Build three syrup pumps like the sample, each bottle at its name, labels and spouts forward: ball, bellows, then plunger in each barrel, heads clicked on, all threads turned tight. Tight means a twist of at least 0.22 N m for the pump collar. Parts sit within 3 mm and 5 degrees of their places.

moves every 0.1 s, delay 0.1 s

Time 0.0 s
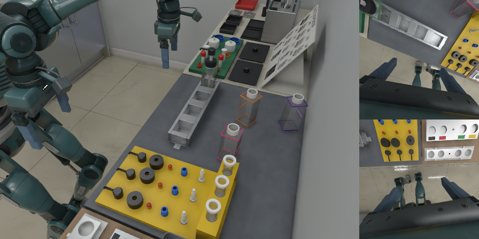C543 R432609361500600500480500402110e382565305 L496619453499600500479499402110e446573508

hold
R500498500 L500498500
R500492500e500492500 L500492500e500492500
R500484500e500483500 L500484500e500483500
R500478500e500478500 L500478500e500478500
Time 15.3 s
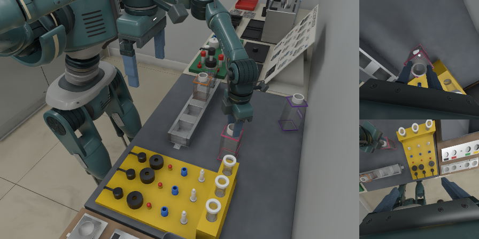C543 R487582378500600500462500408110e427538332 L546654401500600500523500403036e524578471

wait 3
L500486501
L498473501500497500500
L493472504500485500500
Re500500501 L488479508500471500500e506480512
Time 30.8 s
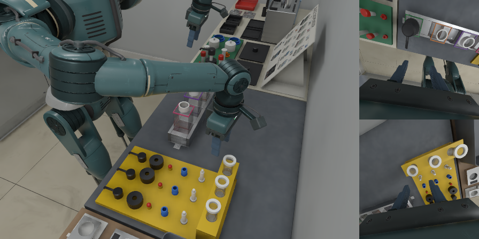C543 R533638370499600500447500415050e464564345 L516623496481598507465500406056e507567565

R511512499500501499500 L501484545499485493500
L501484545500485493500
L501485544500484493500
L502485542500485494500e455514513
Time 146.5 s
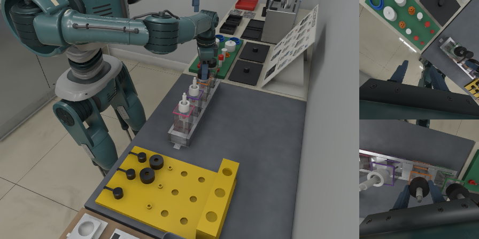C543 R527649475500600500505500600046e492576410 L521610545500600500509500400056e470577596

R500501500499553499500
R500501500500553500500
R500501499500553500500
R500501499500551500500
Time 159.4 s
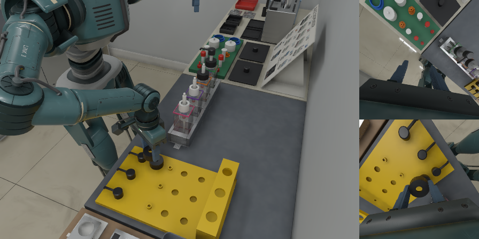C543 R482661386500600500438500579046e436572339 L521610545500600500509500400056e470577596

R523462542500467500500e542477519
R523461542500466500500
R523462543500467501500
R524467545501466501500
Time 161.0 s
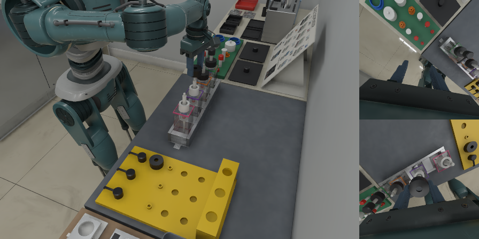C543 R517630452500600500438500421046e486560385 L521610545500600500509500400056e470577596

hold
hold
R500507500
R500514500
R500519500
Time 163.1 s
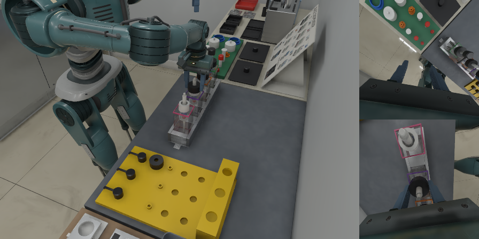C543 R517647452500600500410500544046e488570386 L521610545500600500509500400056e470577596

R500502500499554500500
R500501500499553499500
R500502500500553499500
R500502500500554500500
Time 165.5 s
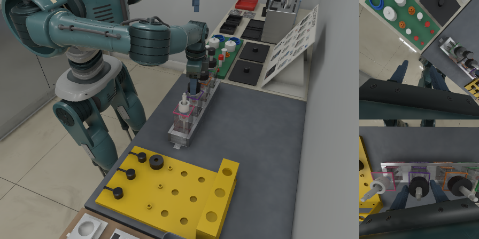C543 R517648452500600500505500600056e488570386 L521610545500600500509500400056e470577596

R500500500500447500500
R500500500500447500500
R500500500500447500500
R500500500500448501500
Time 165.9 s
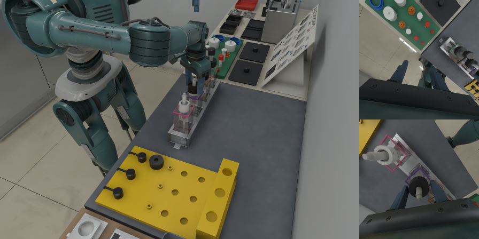C543 R517648452501600500432500573056e488570386 L521610545500600500509500400056e470577596

R500500500500448501500
R500500500500448500500
R500500500500448500500
R500500500500448500500e500497501
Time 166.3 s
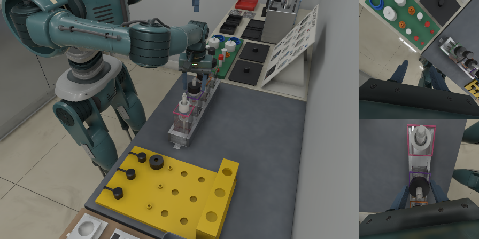C543 R517648452500600500400500502056e488571386 L521610545500600500509500400056e470577596

R500500500500448500500
R500500500500448500500
R500500500500448501500
R500500500500447501500
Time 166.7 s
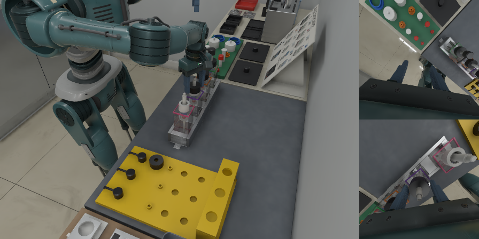C543 R517648452501600500428500430056e488570386 L521610545500600500509500400056e470577596

R500500500500449500500
R500500500500456500500
R500500500500466500485
R500500500500481500500
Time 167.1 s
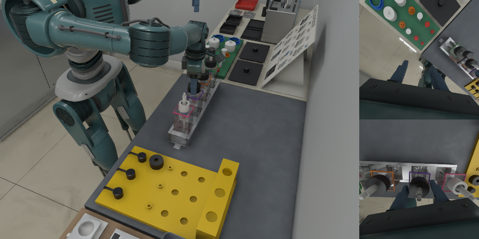C543 R517648452500600500495500400056e488571386 L521610545500600500509500400056e470577596

hold
R500500500500499500500
hold
hold
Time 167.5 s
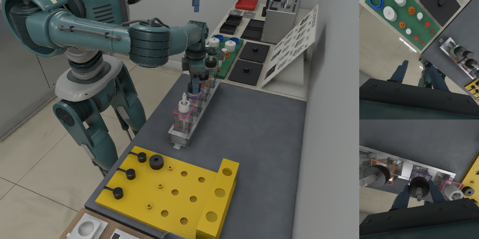C543 R517648452500600500513500401047e488571386 L521610545500600500509500400056e470577596

R500500500500523500490
R500500500500545500500e501499501
R500500500500552500500
R500500500500553500500
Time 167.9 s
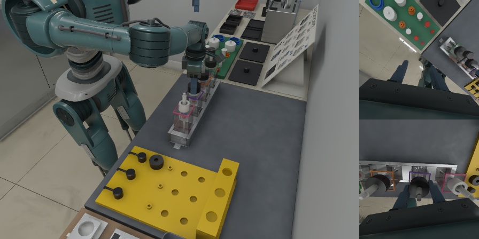C543 R517648452500600500479500402047e488570386 L521610545500600500509500400056e470577596

R500500500500554500500
R500500500500553500500
R500500500500552499500e500498499
R500500500500552499500
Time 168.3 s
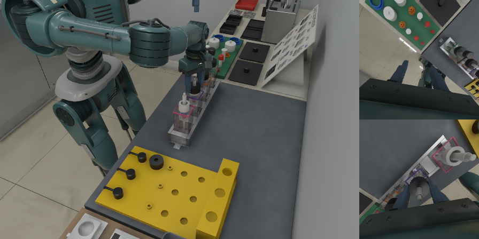C543 R517648452500600500415500448046e488571386 L521610545500600500509500400056e470577596

R500500500500553500500
R501501500500553500500
R500501500500554500500
R500501500499552499500e501497501
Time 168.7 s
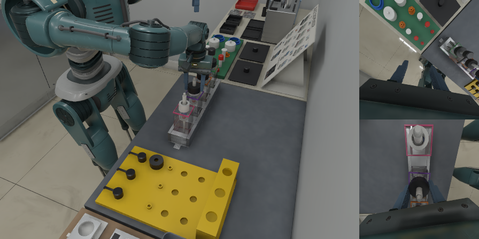C543 R517648452500600500403500526046e488571386 L521610545500600500509500400056e470577596

R500501500499552499500
R500501500499553500500
R500501499499554500500
R500501499499553500500
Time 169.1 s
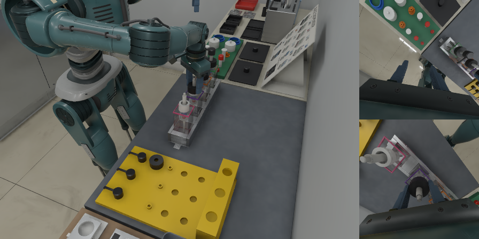C543 R517649452500600500452500588046e488571386 L521610545500600500509500400056e470577596

R500501499499553500500
R500501500499553500500
R500501500499553500500e501497502
R500501499499553500500
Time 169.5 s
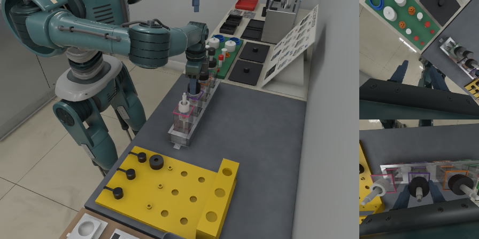C543 R517649452500600501531499595046e488571386 L521610545500600500509500400056e470577596

R500501499499553500500
R500501499499551500500
R500501500500542500500
R500501500500530501510
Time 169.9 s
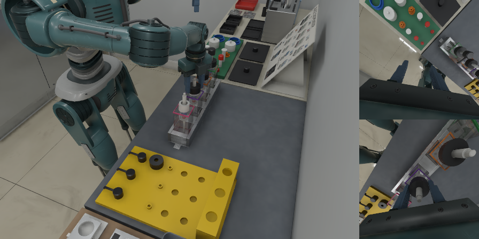C543 R517649452501600500589499545046e488571386 L521610545500600500509500400056e470577596

R500500500500516501500
hold
hold
R500500500500496500500
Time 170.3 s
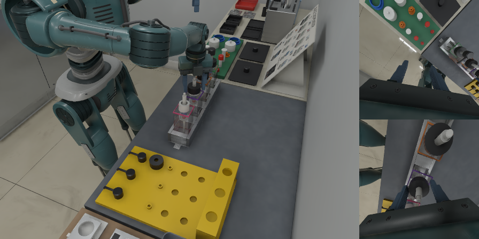C543 R517649452500600500598500518056e488571386 L521610545500600500509500400056e470577596

R500500500500478500500
R500500500500458500500
R500500500500450500500
R500500500500448500500
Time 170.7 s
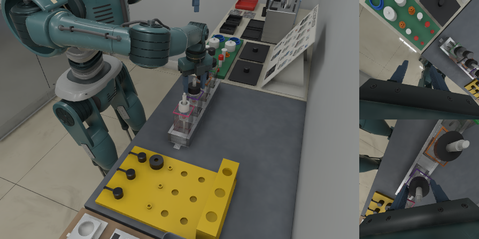C543 R517649452500600500587500549056e488571386 L521610545500600500509500400056e470577596

R500500500500447500500
R500500500500447500500
R500500500500448500500
R500500500500448500500e501497501
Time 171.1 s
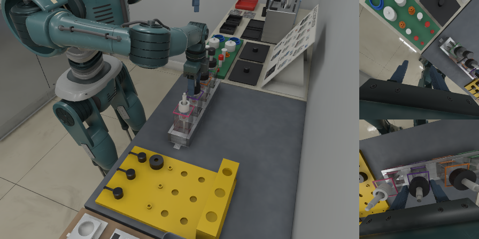C543 R517649452500600500525500597056e488571386 L521610545500600500509500400056e470577596

R500500500500447500500
R500500500500448500500
R500500500500448501500
R500500500500448501500
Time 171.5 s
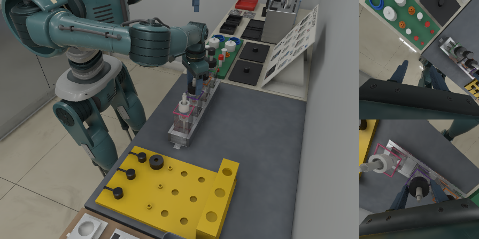C543 R517649452501600500448501586056e488571386 L521610545500600500509500400056e470577596

R500500500500448500500
R500500500500447500500
R500500500500448500500
R500500500501448500500
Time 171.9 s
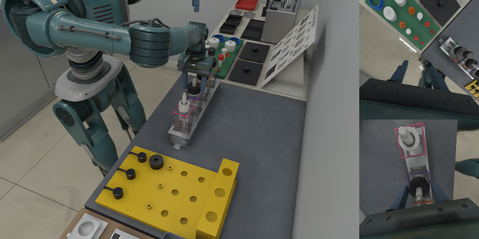C543 R517649452500600499403500523056e488571386 L521610545500600500509500400056e470577596

R500500500500448501500
R500500500500447501500e501497502
R500500501500447500500
R500500500500448500500
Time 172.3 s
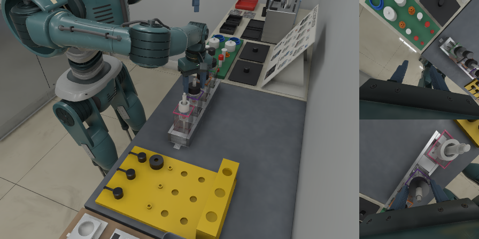C543 R517649452500600500416500446056e488571386 L521610545500600500509500400056e470577596

R500500500500448500500
R500500500500450500500
R500500500500456500500
R500500499500465501479
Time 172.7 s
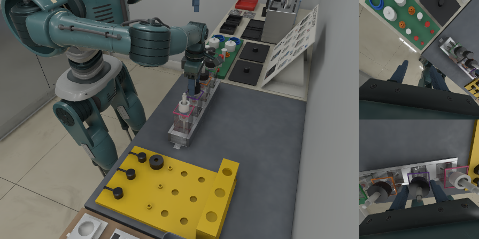C543 R517649452501600500479500402056e488570386 L521610545500600500509500400056e470577596

R500500499500480501500
hold
hold
R500500501500504499500
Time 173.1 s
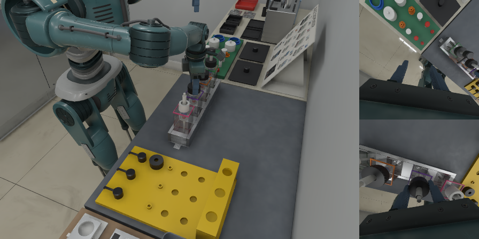C543 R517649452500600500513500401047e488571386 L521610545500600500509500400056e470577596

R500500501500523499500
R500500500500544500500
R501501500500553500500
R501500500500554500500e501498501
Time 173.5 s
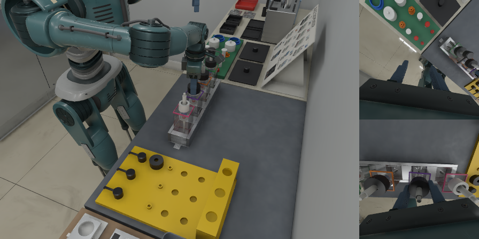C543 R517649452500600500478500402046e488571386 L521610545500600500509500400056e470577596

R500500500500554499500
R500500500500554499500
R500500500500554500500
R501500500500555500500
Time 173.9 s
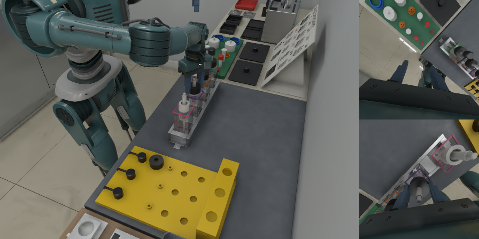C543 R517649452500600500413500450046e488571386 L521610545500600500509500400056e470577596

R500500500500555499500
R500500500499554499500
R500500500499553500500
R500500499500554500500e501497501
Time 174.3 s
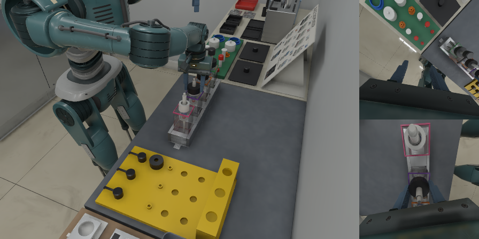C543 R517649452500600500405500531046e488571386 L521610545500600500509500400056e470577596

R500500499500555500500
R500500500499554500500
R500500500499555500500
R500500500499554500500
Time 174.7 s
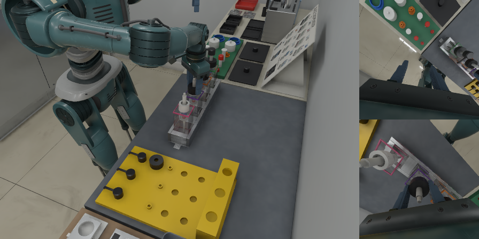C543 R517649452500600500459500591046e488571386 L521610545500600500509500400056e470577596

R500500499499554500500
R500500499499555500500
R500500499499554500500
R500500500499553500500
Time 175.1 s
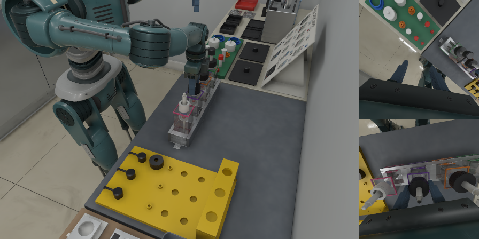C543 R517650452500600500539500592046e488571386 L521610545500600500509500400056e470577596

R500500500499545500500
R500500500499536500500
R500500499500528500500
R500500499500522500500
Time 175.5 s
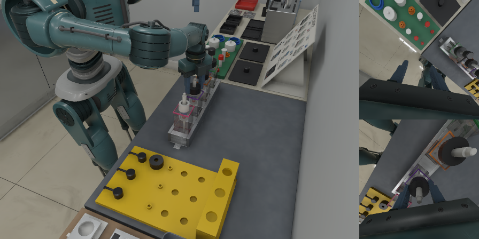C543 R517650452500600500589500546046e488572386 L521610545500600500509500400056e470577596

R500500500500518500500
R500500501500514500500
R500500500500509500500
hold
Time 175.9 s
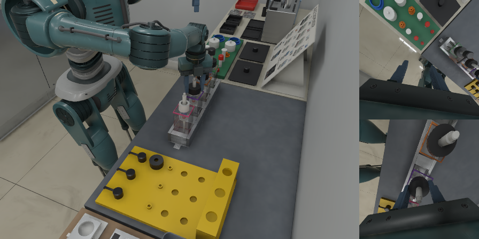C543 R517650452500600500598500522046e488572386 L521610545500600500509500400056e470577596

hold
R500500500500500500500
R500500500500498500514
R500500500500497500500
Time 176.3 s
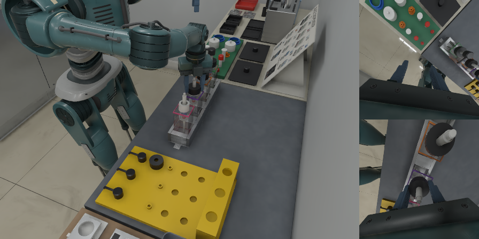C543 R517650452500600500598500520046e488572386 L521610545500600500509500400056e470577596

hold
hold
hold
hold
R500485500
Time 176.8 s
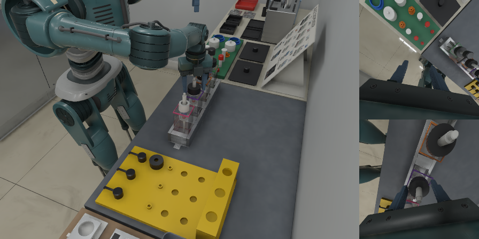C543 R517650452500600500597500522060e488572386 L521610545500600500509500400056e470577596

R500468500e499480498
R498454496500498500500e496472493
R494451489500493500503e491471485
R484470472500482501500
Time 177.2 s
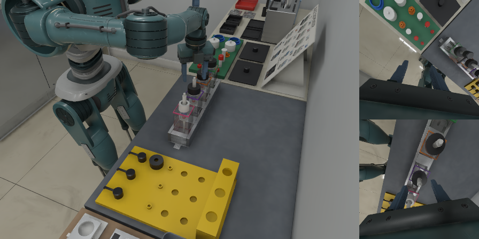C543 R516634451501600500597499525060e487564384 L521610545500600500509500400056e470577596

R475492455500472501500
R472503447500468500500
R471506446500467500500
R470510447500466501500
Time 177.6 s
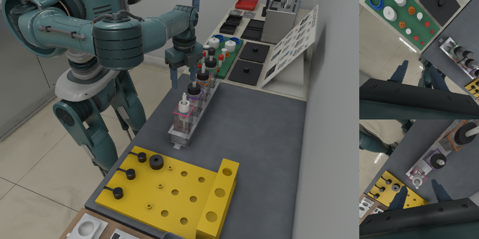C543 R506630431501600500578499563063e476560367 L521610545500600500509500400056e470577596

R472517450499468501500
R476530457499473501500
R480543464500478501500e472518480
R482551469500480500500e475519483
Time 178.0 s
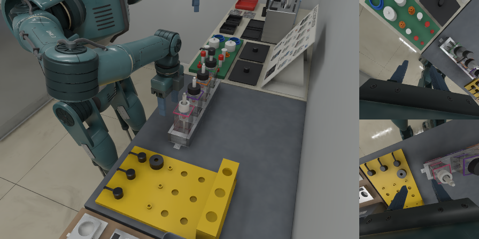C543 R495640411500600500543500590063e458564349 L521610545500600500509500400056e470577596

R484551471500482500500
R484551472500483500500
R486548473500484500500
R488538478499487500500
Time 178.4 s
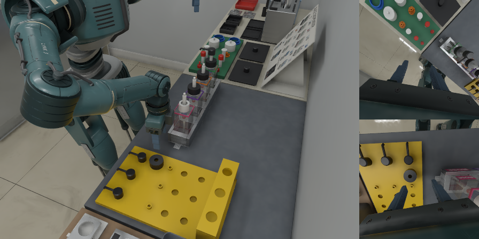C543 R487663398500600501517499599063e448574343 L521610545500600500509500400056e470576596

R492525486499491500500
R496512493500495500500
hold
R500500499
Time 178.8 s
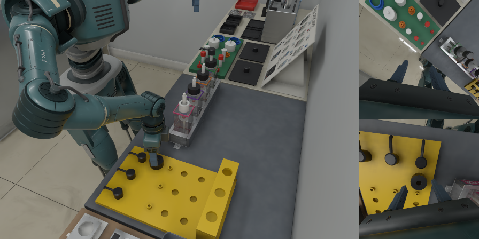C543 R485672393500600500505500600063e444579342 L521610545500600500509500400056e470576596

hold
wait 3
R501510500e505502502
R501519500
R500519500
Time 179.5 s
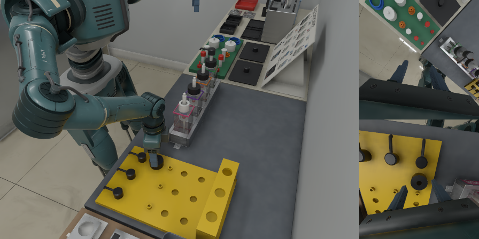C543 R485674392500600500505500600063e445579342 L521610545500600500509500400056e470577596

R500516500
R500509500
hold
R500500500
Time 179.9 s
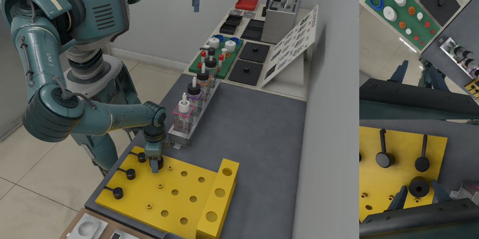C543 R485681392500600500505500600063e446583344 L521610545500600500509500400056e470577596

R500500500500500500475
hold
hold
hold
hold
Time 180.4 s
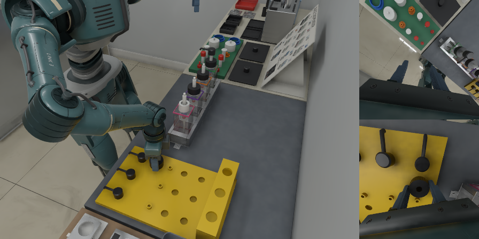C543 R485681392500600500505500600047e446583344 L521610545500600500509500400056e470577596

hold
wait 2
R501486502500498499500
R503471505500494499500
R508460513500484500500
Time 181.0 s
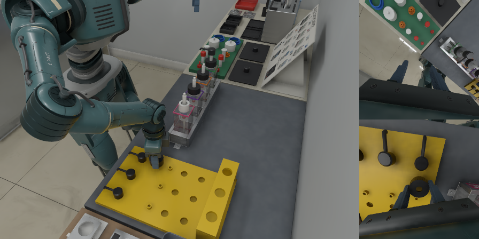C543 R485677393501600500503500600046e446582343 L521610545500600500509500400056e470577596

R514453522500473501500e518473506
R517451527500467501500e525470510
R518452527500466501500e524470513
R517452528500465500500
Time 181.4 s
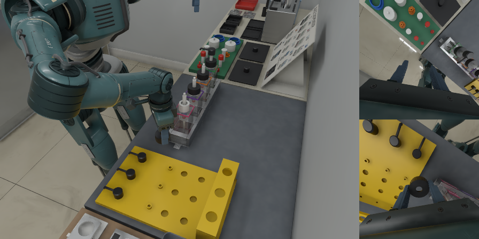C543 R491656403500600500462500592046e452570345 L521611545500600500509500400056e470576596

R518452528500465500500
R518456528500465500500
R519461530500463500500
R520474531500462501500
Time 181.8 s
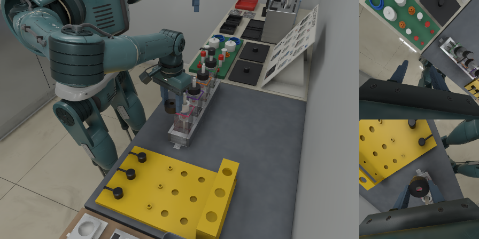C543 R499636415500600500419501559046e461559352 L521610545500600500509500400056e470576596

R520486530500462501500
R517496526501468500500
R513500520501475499500e515500517
R507500511500486499500
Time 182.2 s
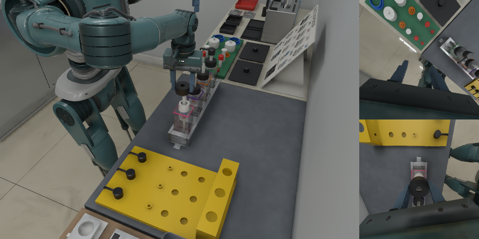C543 R507630428499600500401499510046e472557362 L521610545500600500509500400056e470576596

R502500503500495500500
hold
hold
hold
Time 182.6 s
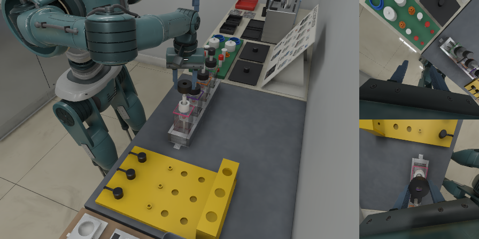C543 R508630429500600500400500502046e474556365 L521610545500600500509500400056e470577596

hold
hold
R500507499
R499514500
R499519500
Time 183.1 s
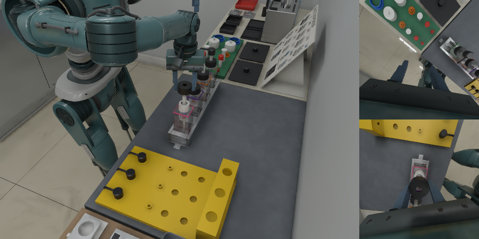C543 R508633429500600500400500502046e474557365 L521610545500600500509500400056e470577596

R500521500
R500521500
R500520500
R500517500
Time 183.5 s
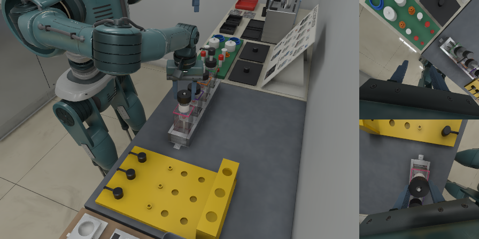C543 R508642429500600500400500502046e475562365 L521610545500600500509500400056e470577596

R500514500
R500510500
R500507500500504500500
R500504500500522499500
